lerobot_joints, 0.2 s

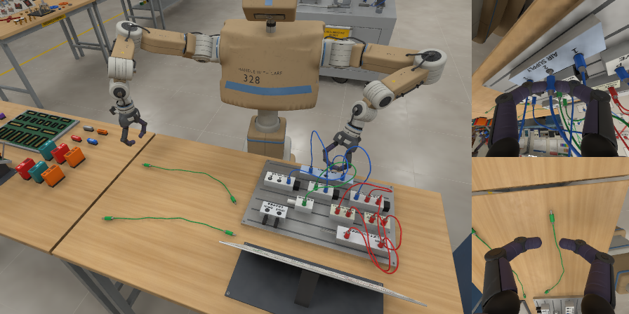R joints 132 58 -138 93 -77 19 -45, 375 -487 147, 1 0 -100, -96 29 -1, 26, tips 0 -21 130, 0 21 131. L joints 107 68 -120 133 -48 -13 14, 353 273 82, 32 -33 -89, 70 72 -1, 7, tips 0 13 130, 0 -11 130. Torso joints 473. Base. Camera 1178 94 871, -72 -16 -68, -18 98 -4
{"right_j1.pos": 132.4, "right_j2.pos": 58.5, "right_j3.pos": -137.8, "right_j4.pos": 92.6, "right_j5.pos": -77.1, "right_j6.pos": 19.0, "right_j7.pos": -45.4, "right_grip.pos": 20, "right_thumb_x.pos": 0.0, "right_thumb_y.pos": -21.3, "right_thumb_z.pos": 130.0, "right_index_x.pos": 0.0, "right_index_y.pos": 21.0, "right_index_z.pos": 130.6, "left_j1.pos": 107.5, "left_j2.pos": 68.3, "left_j3.pos": -119.9, "left_j4.pos": 133.2, "left_j5.pos": -47.9, "left_j6.pos": -13.4, "left_j7.pos": 13.7, "left_grip.pos": 6, "left_thumb_x.pos": 0.0, "left_thumb_y.pos": 13.1, "left_thumb_z.pos": 129.6, "left_index_x.pos": 0.0, "left_index_y.pos": -10.9, "left_index_z.pos": 130.4, "t1.pos": 473.4, "forward.pos": 0.0, "left.pos": 0.0, "turn_left.pos": 0.0}

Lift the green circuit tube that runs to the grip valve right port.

{"right_j1.pos": 132.5, "right_j2.pos": 58.6, "right_j3.pos": -137.8, "right_j4.pos": 92.7, "right_j5.pos": -77.1, "right_j6.pos": 19.0, "right_j7.pos": -45.4, "right_grip.pos": 20, "right_thumb_x.pos": 0.0, "right_thumb_y.pos": -21.2, "right_thumb_z.pos": 130.0, "right_index_x.pos": 0.0, "right_index_y.pos": 20.6, "right_index_z.pos": 130.8, "left_j1.pos": 105.8, "left_j2.pos": 65.4, "left_j3.pos": -119.1, "left_j4.pos": 131.8, "left_j5.pos": -46.9, "left_j6.pos": -14.5, "left_j7.pos": 15.0, "left_grip.pos": 0, "left_thumb_x.pos": 0.0, "left_thumb_y.pos": -4.0, "left_thumb_z.pos": 118.6, "left_index_x.pos": 0.0, "left_index_y.pos": 14.1, "left_index_z.pos": 112.4, "t1.pos": 473.9, "forward.pos": 0.0, "left.pos": -0.1, "turn_left.pos": 0.0}
